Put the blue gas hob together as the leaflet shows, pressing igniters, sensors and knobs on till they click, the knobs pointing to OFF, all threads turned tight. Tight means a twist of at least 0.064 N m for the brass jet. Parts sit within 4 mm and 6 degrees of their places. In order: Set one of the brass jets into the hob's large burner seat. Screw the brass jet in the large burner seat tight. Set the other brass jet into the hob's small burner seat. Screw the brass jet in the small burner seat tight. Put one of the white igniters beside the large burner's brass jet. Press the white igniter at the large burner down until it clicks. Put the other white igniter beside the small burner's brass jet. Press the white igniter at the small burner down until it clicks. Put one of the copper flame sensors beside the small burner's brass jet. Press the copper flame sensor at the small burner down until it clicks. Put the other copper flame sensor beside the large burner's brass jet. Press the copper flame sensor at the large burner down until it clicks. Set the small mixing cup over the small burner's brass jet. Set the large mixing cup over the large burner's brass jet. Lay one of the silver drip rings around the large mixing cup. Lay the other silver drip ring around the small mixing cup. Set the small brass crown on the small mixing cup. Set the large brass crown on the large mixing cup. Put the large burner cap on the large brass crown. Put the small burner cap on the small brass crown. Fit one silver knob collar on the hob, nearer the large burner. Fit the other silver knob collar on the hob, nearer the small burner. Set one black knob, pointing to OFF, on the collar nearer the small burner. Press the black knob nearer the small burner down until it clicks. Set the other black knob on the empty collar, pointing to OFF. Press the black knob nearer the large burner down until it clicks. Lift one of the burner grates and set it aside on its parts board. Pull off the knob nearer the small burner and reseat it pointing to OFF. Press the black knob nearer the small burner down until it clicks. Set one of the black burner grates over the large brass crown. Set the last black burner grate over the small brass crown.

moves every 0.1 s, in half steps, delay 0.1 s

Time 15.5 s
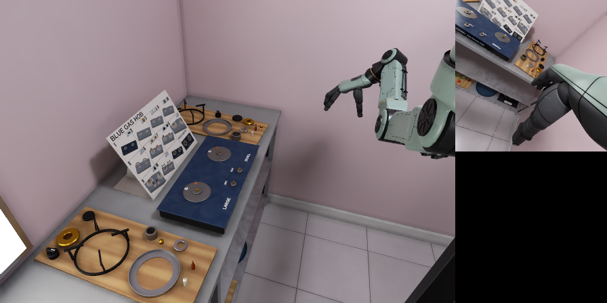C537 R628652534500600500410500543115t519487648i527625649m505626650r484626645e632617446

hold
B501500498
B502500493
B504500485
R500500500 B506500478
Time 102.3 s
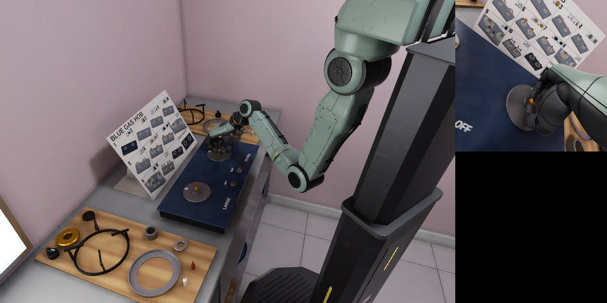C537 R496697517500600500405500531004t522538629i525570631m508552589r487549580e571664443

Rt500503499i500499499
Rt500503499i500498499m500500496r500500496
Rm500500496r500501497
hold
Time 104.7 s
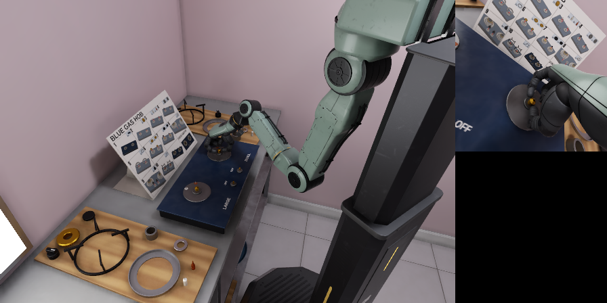C537 R496697517500600500405500531004t510539629i536570631m508553588r487550579e571664443

Rt504507499i497493498r500500501
Rt506508499i495492498r500500501
Rt505505499i496495498m500500501
Rt505503499r500500501
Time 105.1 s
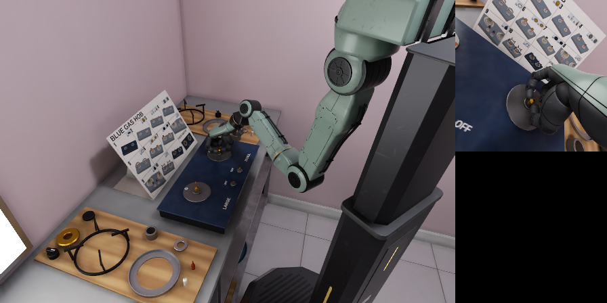C537 R496697517500600500405500531000t512544629i533565630m508553590r487550580e571664443

Rt506503498i497498498r500500501
Rt507502498i496498498m500500501
Rt507502498i495498498
Rt508503498i495498498
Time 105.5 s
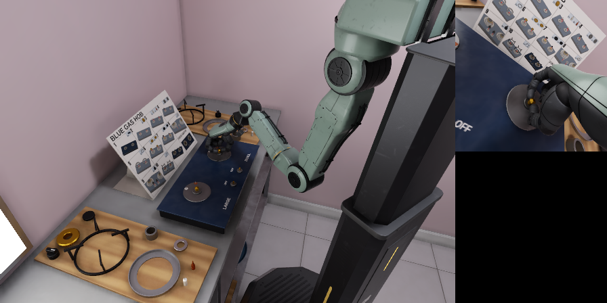C537 R496697516500600499405500531000t516542629i530567631m508553591r486550581e571664443

Rt507504498i495497498
Rt507504498i497497498
Rr500500501
Rt504498500i499502500
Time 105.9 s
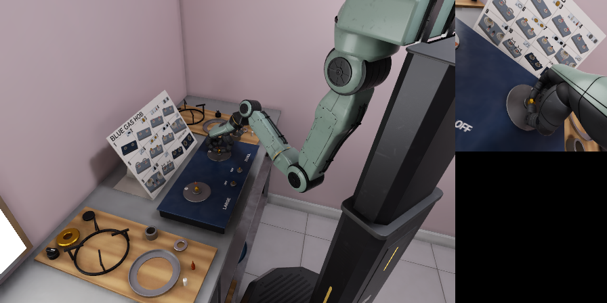C537 R496697517500600500405500531002t520540629i525569631m508553591r486550581e571664443

Rt503497500i499505500
Rt502496500i499506500
Rt497498500i502504500
Rt491500500i507500500
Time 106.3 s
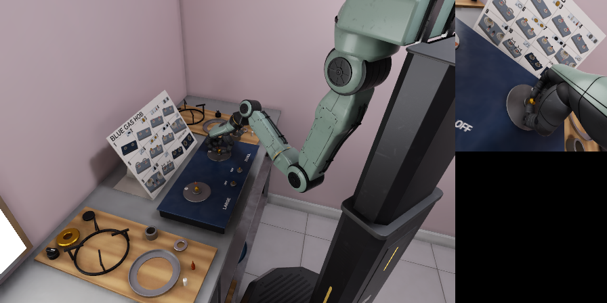C537 R496697517500600500405500531008t523536629i524574631m508553591r486550582e571664443

Rt488502500i511496500
Rt489504500i510495500
Rt495505499i505494499
Rt501507499i499493499
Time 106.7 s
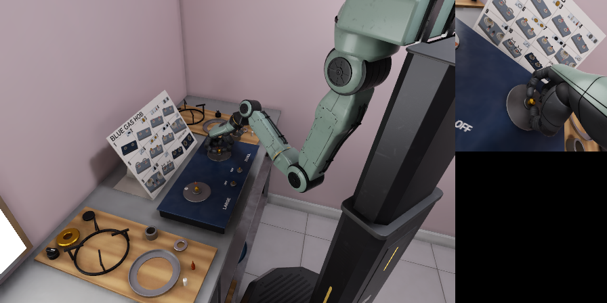C537 R496697517500600500405500531004t510539629i536570631m508553591r486550582e571664443

Rt505508499i496492498
Rt506505499i496494498
Ri497497498
Rt505503499i496498499
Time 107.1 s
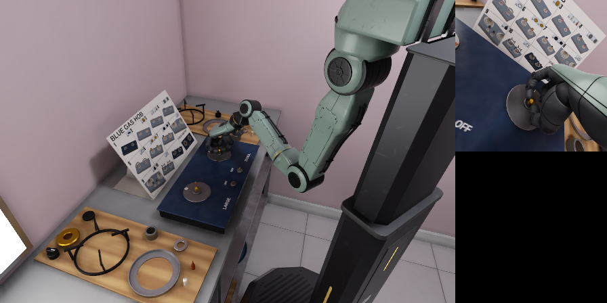C537 R496697517500600500405500531000t512544629i534565630m508553591r486550582e571664443

R500500500t506502498i496498498
Rt507502498i496498498
Rt508502498i496497498
Rt508503498i496497498
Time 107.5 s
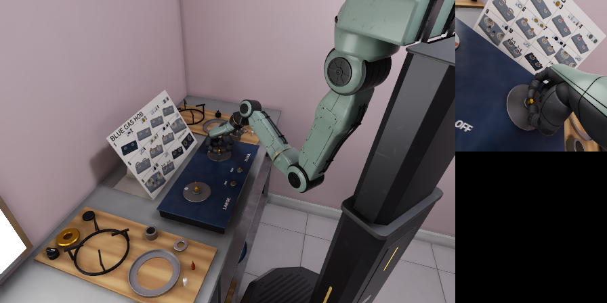C537 R496697516500600499405500531000t517541629i529568631m508553591r486550582e571664443

Rt507504498i496497498
Rt506504498
Rt504499500i498502500
Rt503497500i499504500
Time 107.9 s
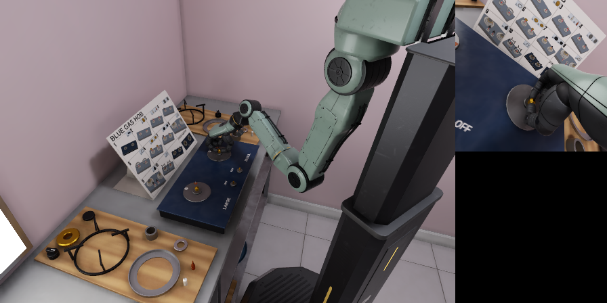C537 R496697517500600500405500531002t521540629i525569631m508553591r486550582e571664443

Rt503496500i499506500
Rt499497500i501504500
Rt493499500i505501500
Rt488501500i510497500
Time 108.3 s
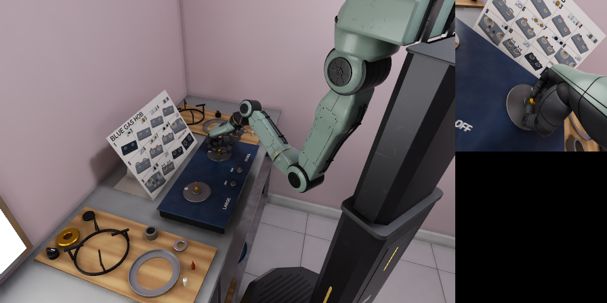C537 R496697517500600500405500531009t523536629i525574631m508553591r486550582e571664443

Rt488504500i511495500
Rt493505500i507495500
Rt499506500i501494499
Rt503507499i496493498
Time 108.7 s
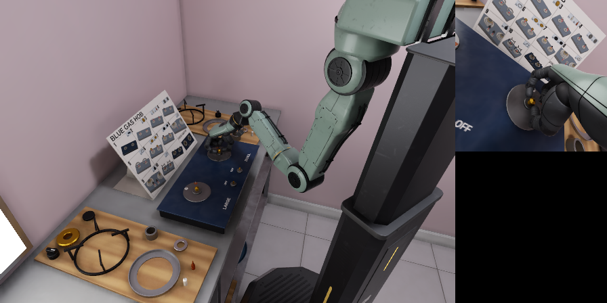C537 R496697517500600500405500531002t510540629i536569631m508553591r486550582e571664443

Rt505507499i495493498
Rt505504499
Rt505503499
Rt506502498i497497498
Rt507502498i496498498
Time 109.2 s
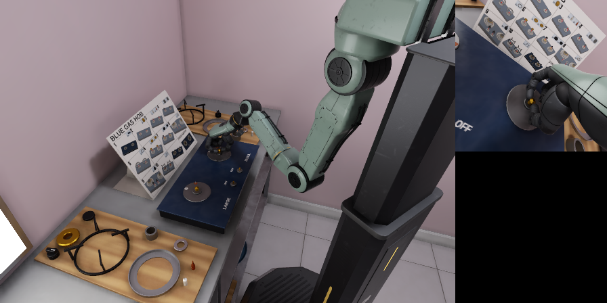C537 R496697517500600500405500531000t513544629i533565631m508553591r486550582e571664443

Rt508502498i495498498
Rt508503498i495498498
Rt507504498i495497498
Rt506504498
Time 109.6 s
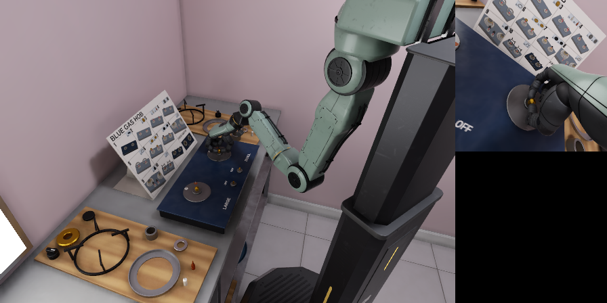C537 R496697516500600500405500531001t518541629i528568631m508553591r486550582e571664443

Rt506505498
Rt503497500i499503500
Rt503496500i500506500
Rt501496500
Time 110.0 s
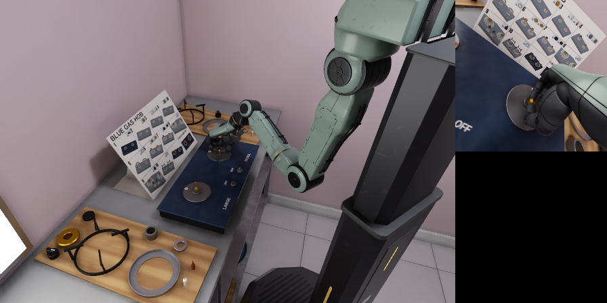C537 R496697517500600500405500531003t522540629i524569631m508553591r486550582e571664443

Rt496498500i503503500
Rt490500500i508499500
Rt487503500i511496500
Rt490505500i509494500
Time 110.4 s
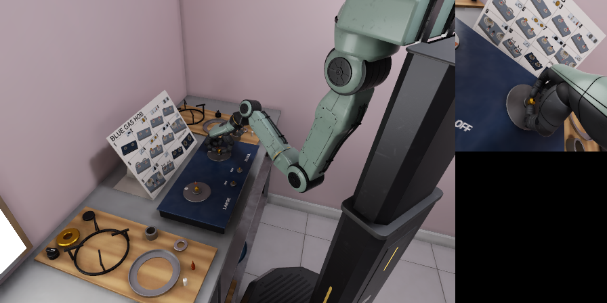C537 R496697517500600499405500531008t519536629i528574631m508553591r486550582e571664443

Rt496506499i503494499
Rt502507499i498493498
Rt505508499i495493498
Rt506505499
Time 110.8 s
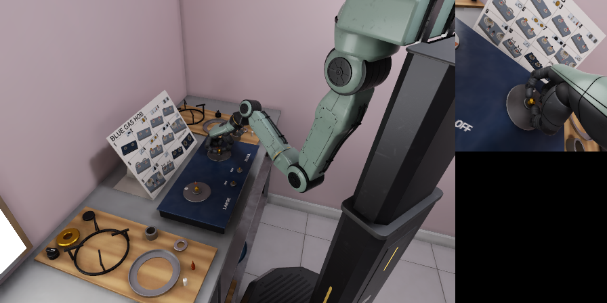C537 R496697517500600500405500531000t511544628i534566630m508553591r486550582e571664443

Rt505503499
Rt506502499i497497498
Rt506502499i496497498
Rt507502498i495498497
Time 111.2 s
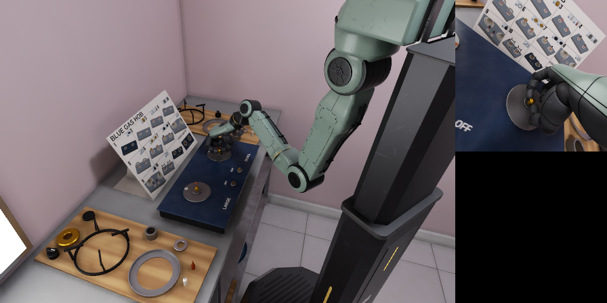C537 R496697517500600500405500531000t513544629i533566631m508553591r486550582e571664443

Rt508502498i495497498
Rt509503498i496497498
Rt508504498i497497498
hold
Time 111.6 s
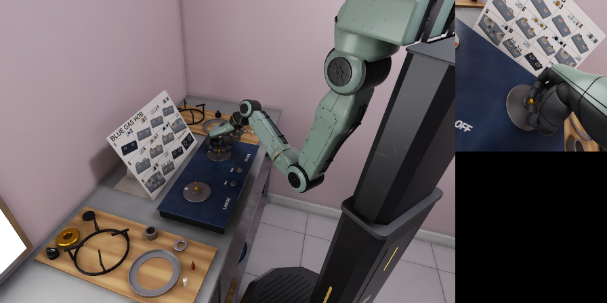C537 R496697517500600499405500531001t518541629i527568631m508553591r486550582e571664443

Rt504498500i499502500
Rt502497499i499504500
Rt502496499i499505500
Rt498498500i501504500
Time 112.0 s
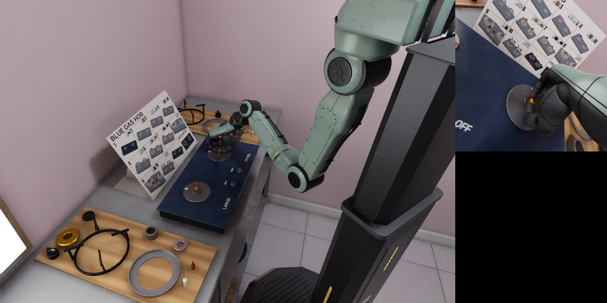C537 R496697517500600499405500531005t523538628i524572631m508553591r486550582e571664443

Rt493499500i507501500
Rt488502501i511497500
Rt488504500i511495500
Rt493505500i505494500
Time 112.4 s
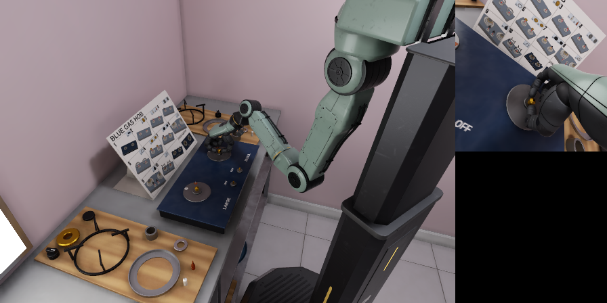C537 R496697517500600500405500531006t514537629i533572631m508553591r486550582e571664443

Rt500506499i500494499
Rt505507499i496493498
Rt505507499i495493498
Rt505504499i496496498
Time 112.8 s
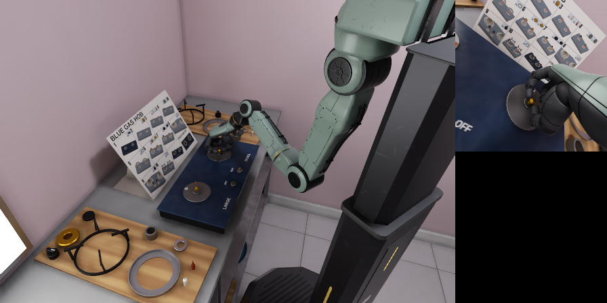C537 R496697517500600500405500531000t512544628i534565630m508553591r486550582e571664443

Rt505503499
Rt506502499i497498498
Rt507502498i496498498
Rt508502498i495498498
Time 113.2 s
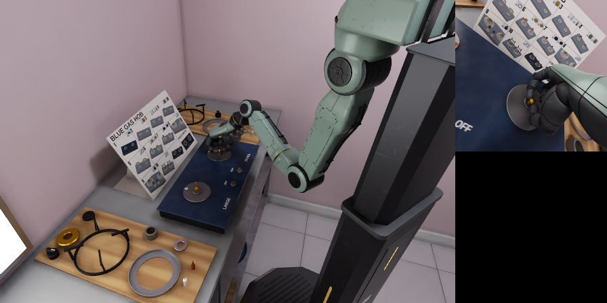C537 R496697517500600500405500531000t514543629i532567631m508553591r486550582e571664443

Rt508503498i495497498
Rt507504498i496497498
Rt507504498
hold
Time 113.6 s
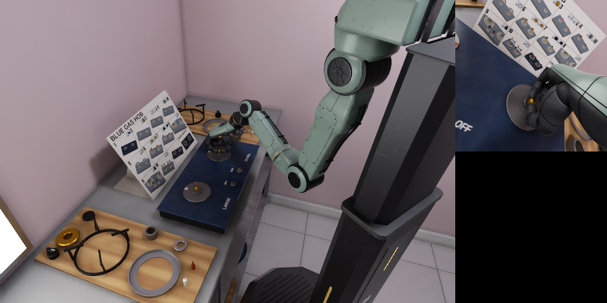C537 R496697517500600500405500531001t520541629i525569631m508553591r486550582e571664443

Rt503497500i499503500
Rt502496500i499506500
Rt500496500i500505500
Rt495498500i504502500
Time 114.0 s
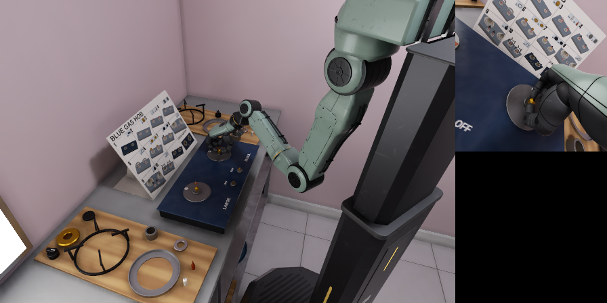C537 R496697517500600500405500531007t523537629i524573631m508553591r486550582e571664443

Rt489501500i509498500
Rt487504500i511496500
Rt491505500i508495500
Rt498506499i503494499
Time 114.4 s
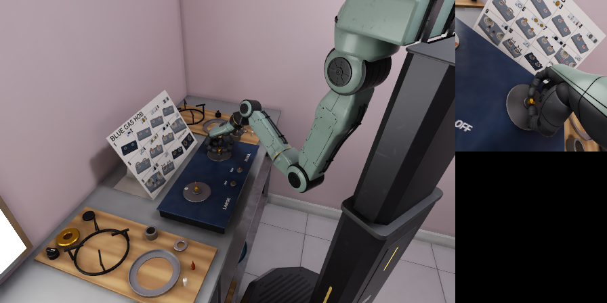C537 R496697517500600500405500531005t511539629i534571631m508553591r486550582e571664443

Rt503507499i497493498
Rt506507499i495492498
Ri496495498
Rt505503499
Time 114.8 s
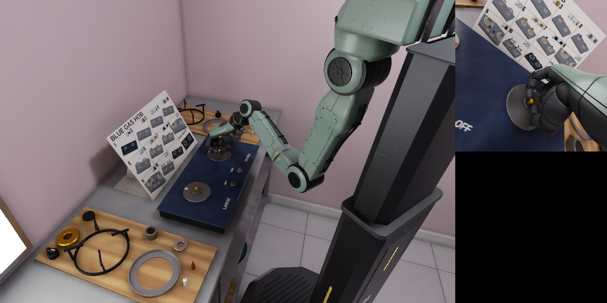C537 R496697517500600500405500531000t512544628i534565630m508553591r486550582e571664443

Rt506502498i497498498
Rt507502498i496498498
Rt508502498i495498498
Rt508502498i495497498
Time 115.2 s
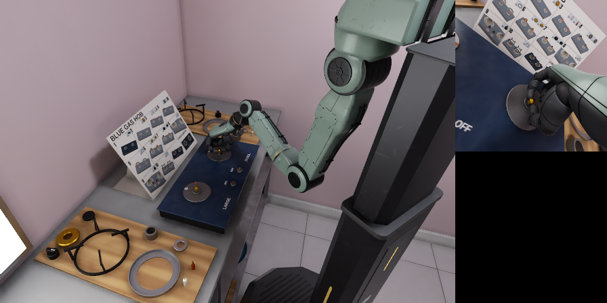C537 R496697517500600499405500531000t515542629i531567630m508553591r486550582e571664443

Rt508503498i496497498
Rt507504498i497497498
hold
Rt503498500i498502500
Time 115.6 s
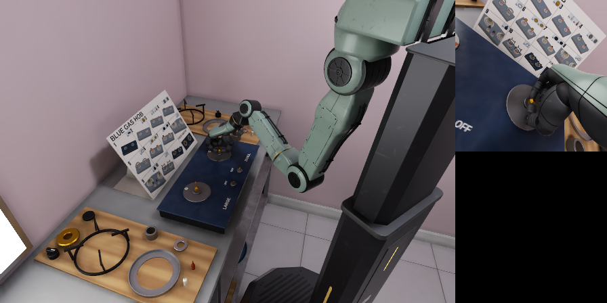C537 R496697517500600500405500531002t521540629i525569631m508553591r486550582e571664443

Rt503497500i499505500
Rt502496500i499505500
Rt497498500i503504500
Rt491500500i507500500
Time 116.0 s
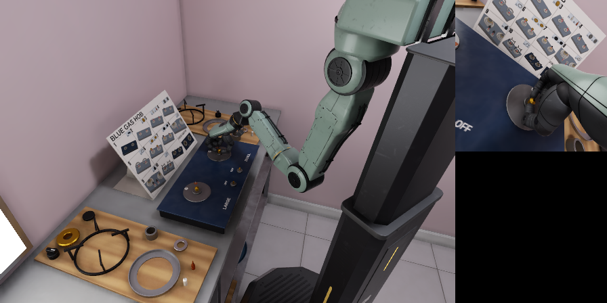C537 R496697517500600500405500531008t523536629i525574631m508553591r486550582e571664443

Rt487502500i511497500
Rt488504500i509495500
Rt495505500i505494500
Rt501507500i499493499
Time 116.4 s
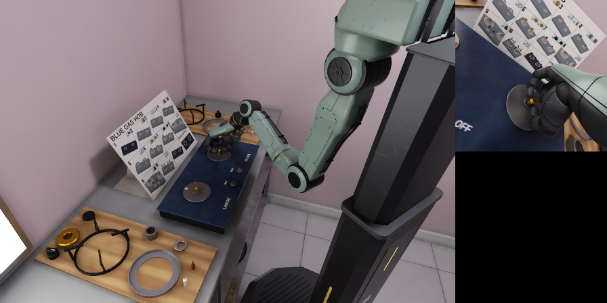C537 R496697517500600500405500531004t510539629i536570631m508553591r486550582e571664443

Rt505508499i495492498
Rt506505499
hold
Rt505503499i497497498
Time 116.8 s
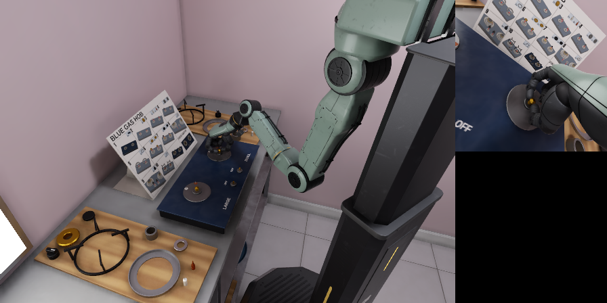C537 R496697517500600500405500531000t512544629i533565631m508553591r486550582e571664443

Rt506502498
Rt507502498i496498498
Rt508502498i495498498
Rt509503498i495497498
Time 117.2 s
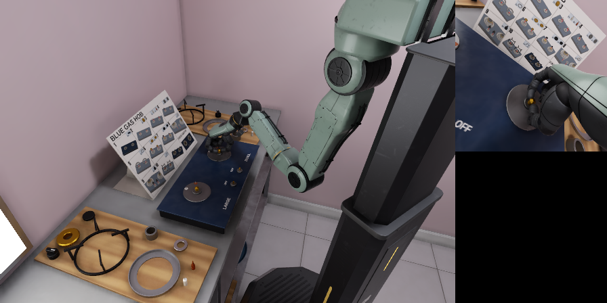C537 R496697516500600499405500531000t515542629i530567631m508553591r486550582e571664443

Ri496497498
Rt506504498
Rt504499500i499502500
Rt503497500i499504500
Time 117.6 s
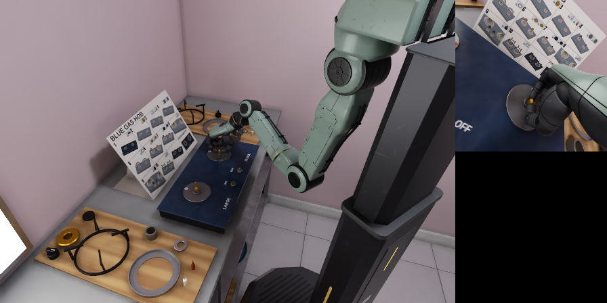C537 R496697517500600500405500531002t521540629i525569631m508553591r486550582e571664443

Rt502496500i499506500
Rt499497499i500504499
Rt493499500i505501500
Rt489501500i510497500
